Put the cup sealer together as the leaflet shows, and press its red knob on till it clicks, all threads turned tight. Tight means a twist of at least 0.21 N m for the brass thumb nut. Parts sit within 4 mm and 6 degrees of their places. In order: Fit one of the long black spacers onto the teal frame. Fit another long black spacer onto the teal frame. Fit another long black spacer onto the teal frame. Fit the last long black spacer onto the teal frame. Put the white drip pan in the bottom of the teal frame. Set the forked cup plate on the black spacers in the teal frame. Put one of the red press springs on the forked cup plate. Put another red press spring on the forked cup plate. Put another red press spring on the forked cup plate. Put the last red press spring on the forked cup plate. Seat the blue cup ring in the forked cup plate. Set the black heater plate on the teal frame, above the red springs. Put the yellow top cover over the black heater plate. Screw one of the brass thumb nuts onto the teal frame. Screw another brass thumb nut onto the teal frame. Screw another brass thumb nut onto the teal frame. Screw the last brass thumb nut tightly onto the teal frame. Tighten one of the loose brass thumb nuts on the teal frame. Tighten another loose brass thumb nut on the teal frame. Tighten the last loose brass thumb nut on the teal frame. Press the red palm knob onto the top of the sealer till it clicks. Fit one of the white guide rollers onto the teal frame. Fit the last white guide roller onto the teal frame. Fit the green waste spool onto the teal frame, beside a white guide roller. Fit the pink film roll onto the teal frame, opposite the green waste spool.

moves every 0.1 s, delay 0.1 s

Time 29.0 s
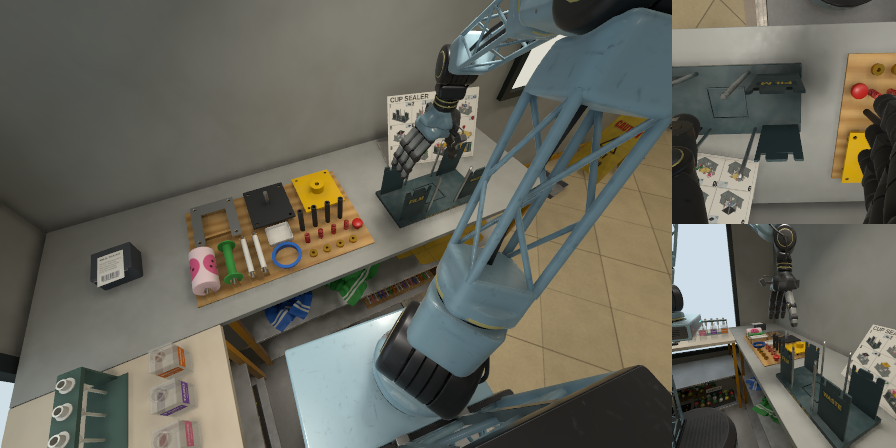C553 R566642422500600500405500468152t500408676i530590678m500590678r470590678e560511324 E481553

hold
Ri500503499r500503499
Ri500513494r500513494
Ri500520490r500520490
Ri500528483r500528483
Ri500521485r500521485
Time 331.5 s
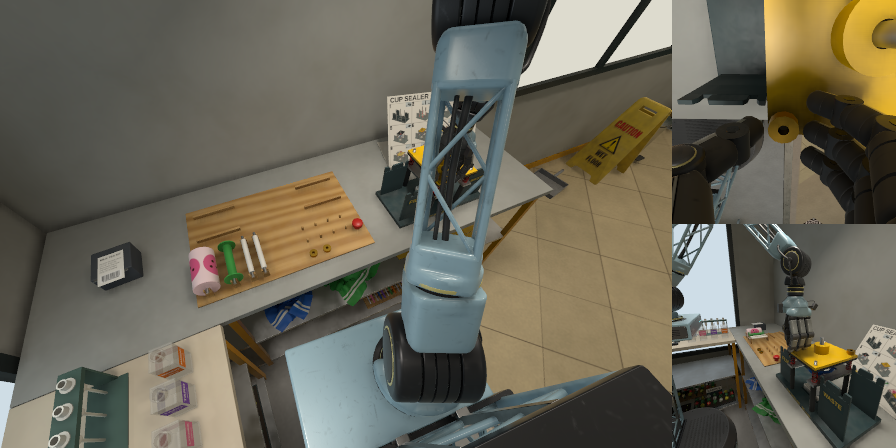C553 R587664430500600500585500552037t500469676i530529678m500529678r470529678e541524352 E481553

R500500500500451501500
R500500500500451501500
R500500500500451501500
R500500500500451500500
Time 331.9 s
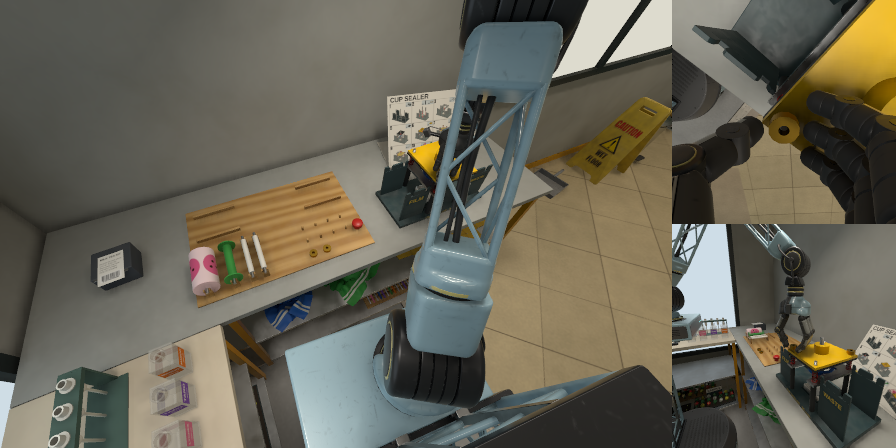C553 R587664430500600500531500595037t500469676i530529678m500529678r470529678e549522349 E481553

R500500500500451500500
R500500500500451500500
R500500500500451501500
R500500500500451501500
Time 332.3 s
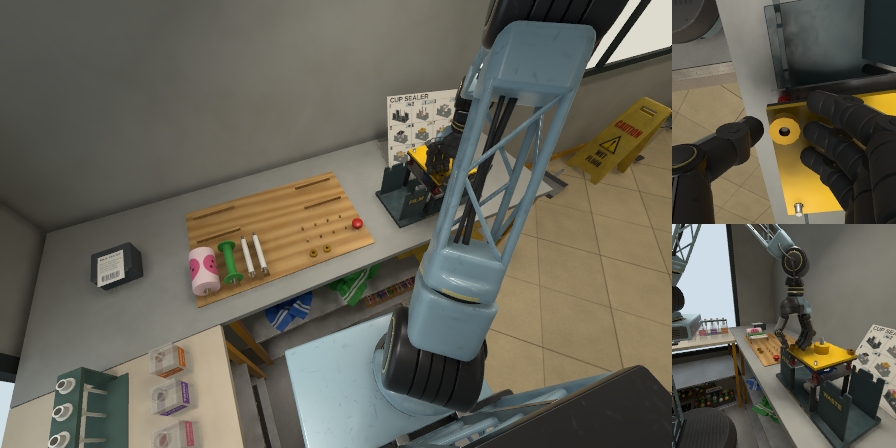C553 R587664430500600500462500593037t500469676i530529678m500529678r470529678e556522346 E481553

R500500500500451501500
R500500500500450500500
R500500500500450500500
R500500500500451500500
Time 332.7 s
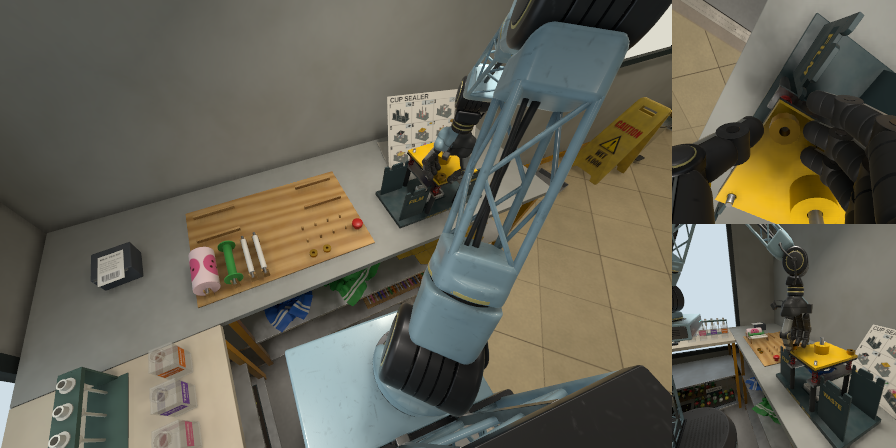C553 R587664430500600500411500545037t500469676i530529678m500529678r470529678e563522344 E481553

R500500500500451501500
R500500500500451501500
R500500500500451500500
R500499500500451500500
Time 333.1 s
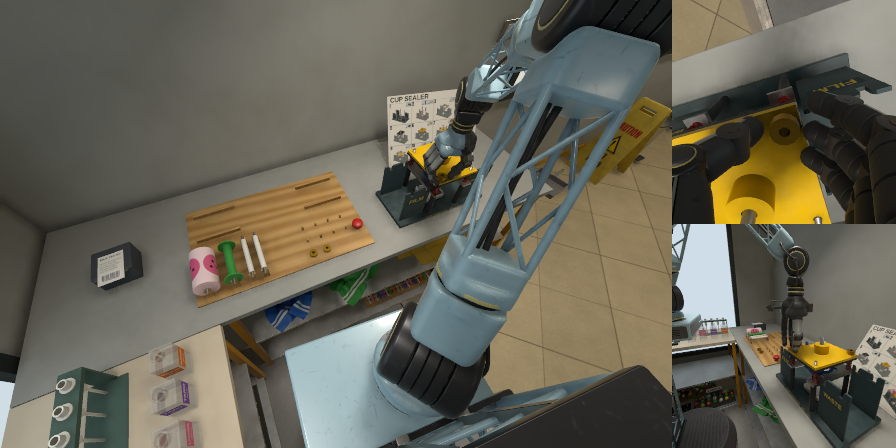C553 R587664430500600500403500477037t500469676i530529678m500529678r470529678e570523341 E481553

R499499499500451500500
R500500500500451501500
R500501500500456501500
R500500500500464501500t500501500
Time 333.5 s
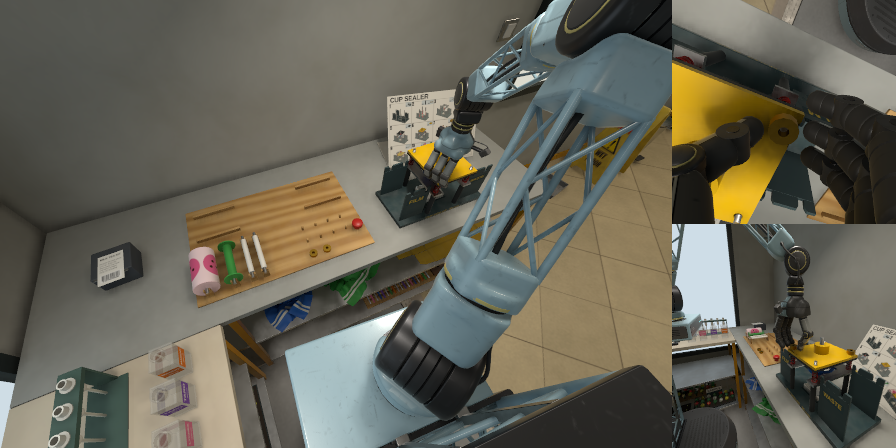C553 R587664430500600500439500421037t500469676i530529678m500529678r470529678e578525339 E481553

R500500500500473500500t500504500i500496500m500496500r500496500
R499500500500481500500t500508500i500493500m500493500r500493500
R500501500500489500500t500505500i500490500m500490500r500490500
Rt500506500i500495500m500495500r500495500
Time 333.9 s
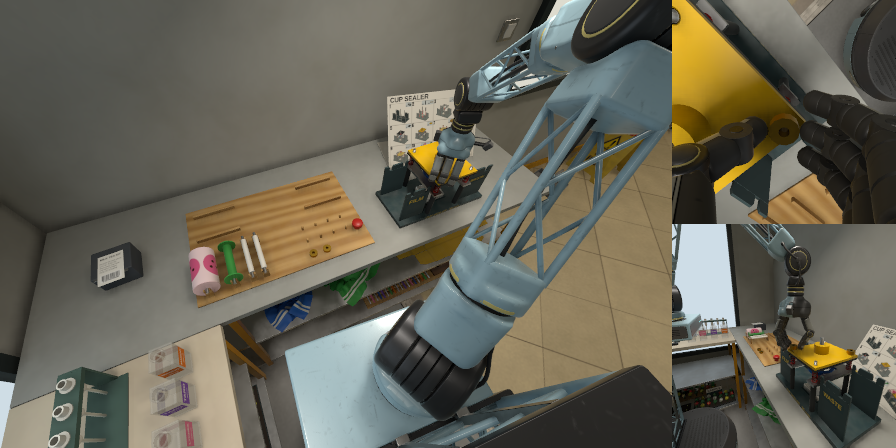C553 R587664430500600500465500406027t500474676i530523678m500524678r470523678e582526338 E481553

Rt500501500i500495500m500501500r500495500
Rt500505499i500500499m500498499r500500499
Rt500508497i500499499m500495498r500499499
R500500500500507500500t500510496i500498499m500493498r500498499
R499500499500518500500m500493498
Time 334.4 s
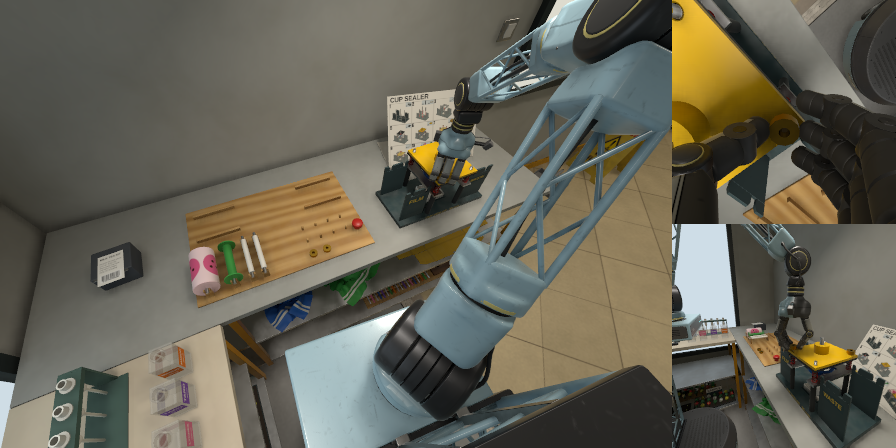C553 R587664430500600500465500406025t500475676i530519677m500524678r470519677e581526338 E481553

R499500499500531500500t500509497i500497499m500492498
R499500499500541500500
R500500499500547499500r500499500
R500500499500550499500
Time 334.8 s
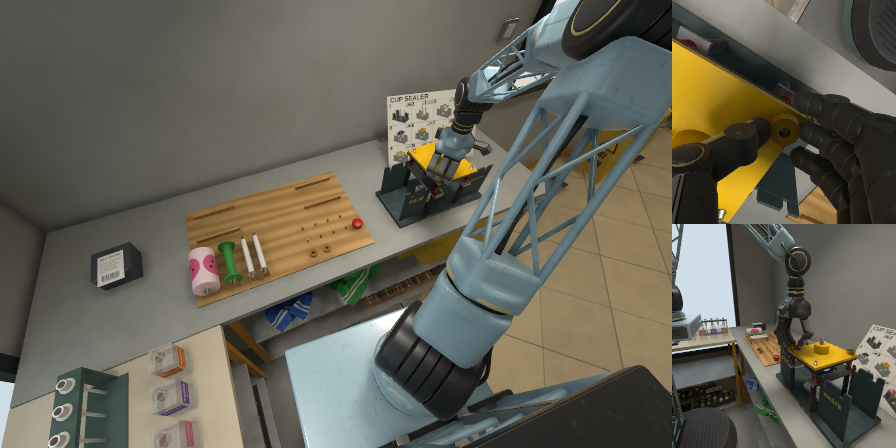C553 R587664430500600500427500432023t500477675i530517676m500523678r470517677e575524340 E481553

R500500499500550499500m500492498
R500500499500550500500
R499499499500550500500
R499499499500550500500
